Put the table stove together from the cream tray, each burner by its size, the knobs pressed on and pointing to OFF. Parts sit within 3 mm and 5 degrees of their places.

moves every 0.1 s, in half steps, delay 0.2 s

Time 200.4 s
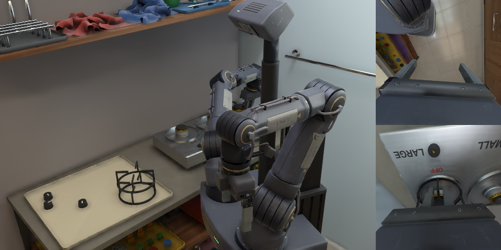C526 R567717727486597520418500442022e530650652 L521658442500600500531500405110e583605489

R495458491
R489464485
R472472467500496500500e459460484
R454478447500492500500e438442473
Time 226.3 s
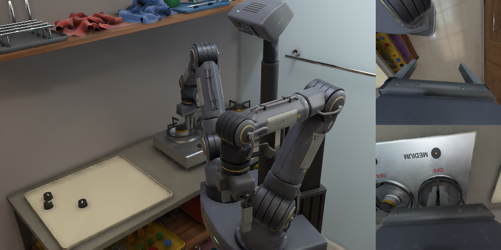C526 R490712672497600504418500442006e510606610 L521658442500600500531500405110e583605489

R496506505
R497506503504500501500
R501506498505500504500
R502504494507500505500
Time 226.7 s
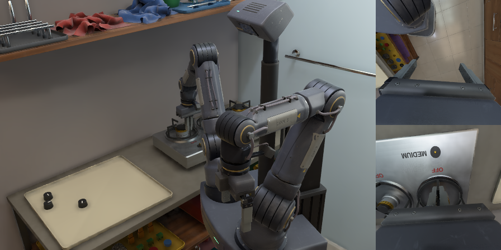C526 R490714673497600504418500442006e509606612 L521658442500600500531500405110e583605489

R504504495507500505500
R503506497507500503500
R503508497506500502500
R501504496503500503500
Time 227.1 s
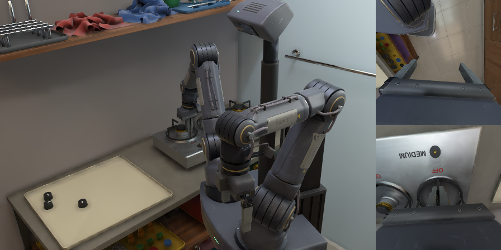C526 R490716672494600508418500442006e509606611 L521658442500600500531500405110e583605489

hold
R501498498502500501500
hold
hold
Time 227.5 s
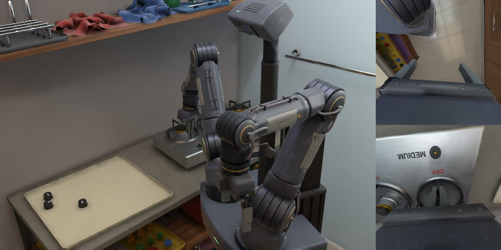C526 R491717672493599510418500442006e510606611 L521658442500600500531500405110e583605489

hold
hold
R500500500
hold
hold
R500498500502500501516
R500500500500500500500
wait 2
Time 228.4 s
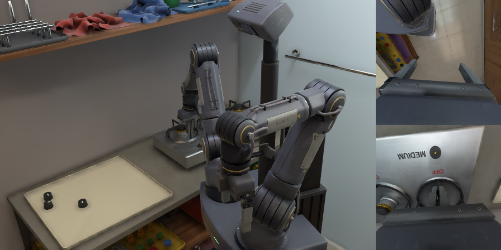C526 R490717672493599510418500442006e510606611 L521658442500600500531500405110e583605489

hold
hold
hold
R501498498
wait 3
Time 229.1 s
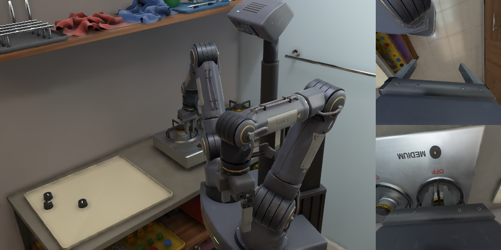C526 R490718672493599510418500442022e510606611 L521658442500600500531500405110e583605489

R501480498
R499462497500500500533
R495454496
R488458493
R468464483502498501500
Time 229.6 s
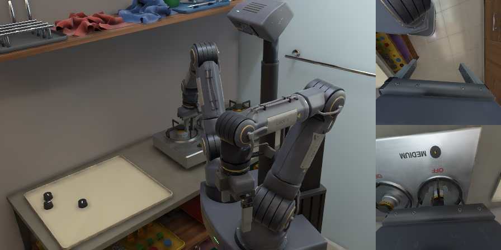C526 R490714672493599510418500442022e510605608 L521658442500600500531500405110e583605489

R445470469502496501500
R427478457503494503500
R414486452503492503500
R408492450503492503500
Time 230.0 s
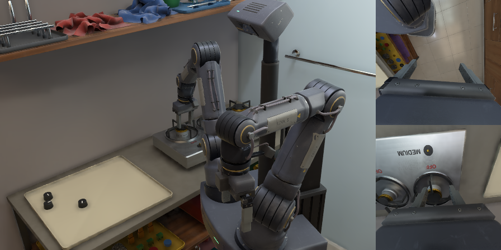C526 R484706668493599511419500441055e511602602 L521658442500600500531500405110e583605489

R404496450505492504500
R404498448505490504500
R406500449505488504500
R405504451504488506500
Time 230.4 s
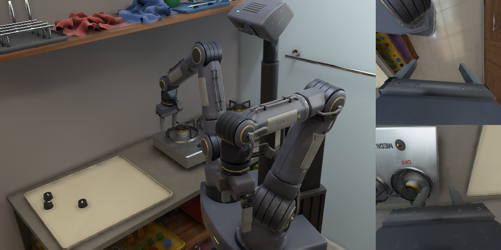C526 R464704658490599513423500436055e512602601 L521658442500600500531500405110e583605489

R408506450504490506500
R406508449504490506500
R407510452504488506500e471524544
R408512450504488506500
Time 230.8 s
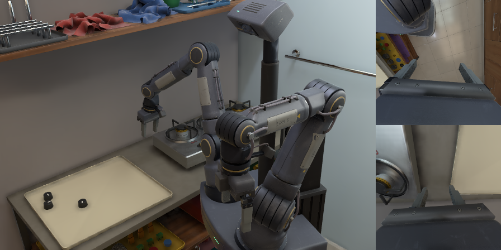C526 R443705647485598515429500430055e509604606 L521658442500600500531500405110e583605489

R409514453506488507500
R406516449506488507500
R410520451504488506500
R410524451504488506500
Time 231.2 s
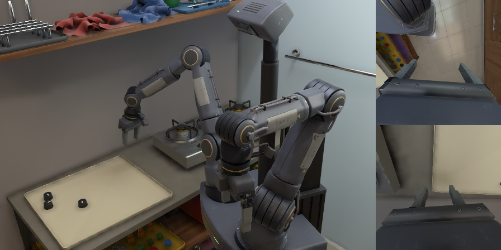C526 R422708636480596517435500424055e500610615 L521658442500600500531500405110e583605489

R412524451504488506500
R412526451503488508500e431546511
R412528451503488508500e431550506
R410528451503488508500e428552497
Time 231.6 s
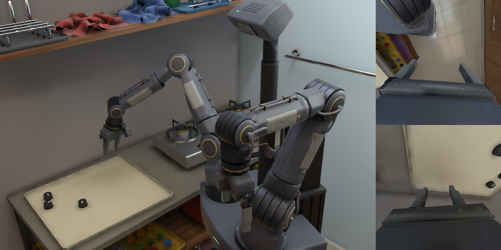C526 R402713625475595518442500418055e485619619 L520658442500600500531500405110e583605489

R412528451504488506500e429550489
R414530452504490506500e428554482
R415528453503490508500e432554475
R414528452503490508500e435558469
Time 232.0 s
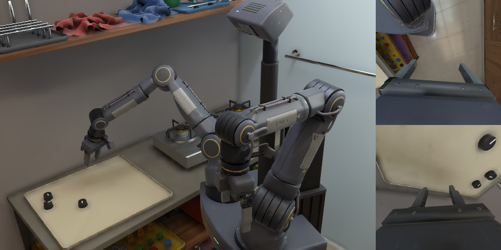C526 R382720615469593518450500413055e469630619 L520658442500600500531500405110e583604489

R413524454504490506500e435562463
R415522455502492505500e439564458
R417520454502492505500e442566451
R426518459502494505500e450566452
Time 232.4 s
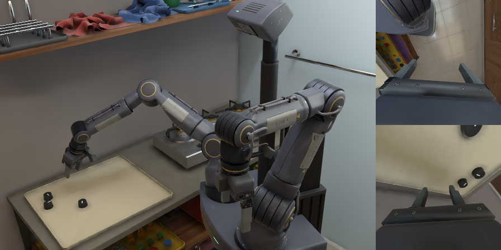C526 R362726604464591518456500410055e454643612 L520658442500600500531500405110e583605489

R434514465500496504500
R447512472
R461512478
R476514486
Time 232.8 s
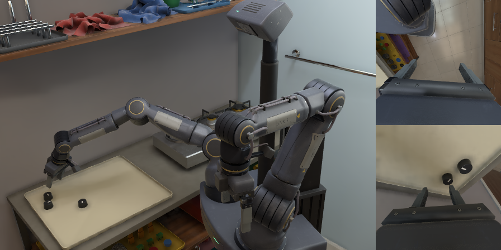C526 R346731595460590517460500408055e443658602 L520658442500600500531500405110e583605489

R488512493
R495506496
hold
hold
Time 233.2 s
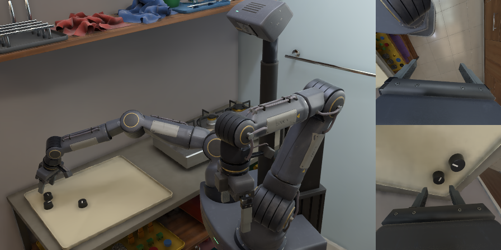C526 R339734592460590517460500408055e439666594 L520658442500600500531500405110e583605489

hold
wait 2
R504496501
hold
hold
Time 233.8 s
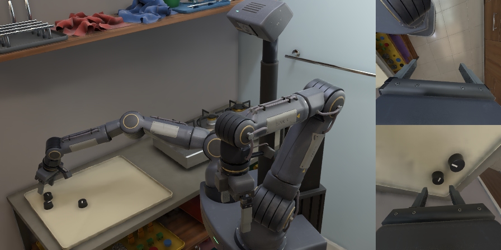C526 R339735591460590517461500408055e439667594 L520658442500600500531500405110e583605489

R503498499
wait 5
R501508498
R501518498
R503524499
R502526501
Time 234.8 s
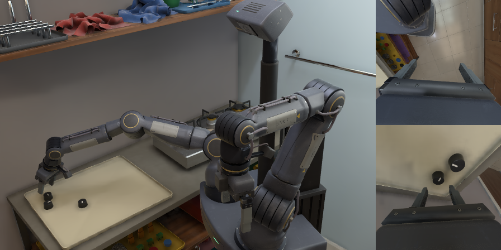C526 R339735592460590517460500408055e439667594 L520658442500600500531500405110e583605489

R503526499
R503524499
R502516501
R502508501
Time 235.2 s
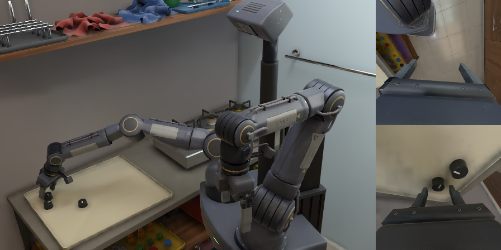C526 R339741591460590517461500408055e438670594 L520658442500600500531500405110e583605489

hold
hold
R503498499500500500470
hold
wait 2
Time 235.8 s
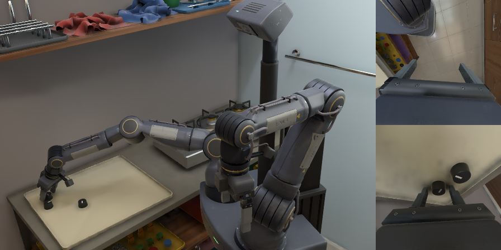C526 R339744591460590517460500408055e438672593 L520658442500600500531500405110e583605489

hold
hold
hold
hold
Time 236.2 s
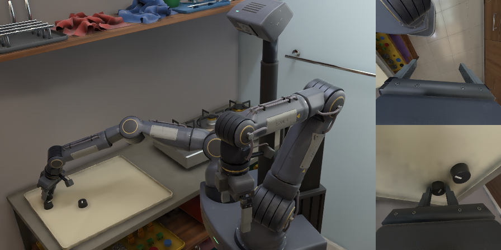C526 R339744591460590517460500408034e438672593 L520658442500600500531500405110e583605489

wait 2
R504482500
R511466500
R531460504500502500500
R555462509500508500500
R586464517500518500500e543408550
